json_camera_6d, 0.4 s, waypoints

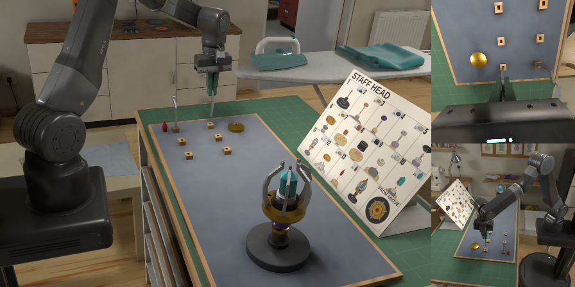R -12 -168 1353, -4 87 50, -94 13 -30, 5. Base. Camera 1539, 4 -87 -50
{"arm": {"position": [-0.012, -0.168, 1.353], "rotation": [0.325, 0.483, -0.813, -0.945, 0.128, -0.301], "gripper": 0.005}, "base": [0.000, 0.000, 0.000]}

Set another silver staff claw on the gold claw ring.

{"arm": {"position": [0.020, -0.149, 1.252], "rotation": [0.722, 0.370, -0.585, -0.690, 0.334, -0.641], "gripper": 0.000}, "base": [0.000, 0.000, 0.000]}
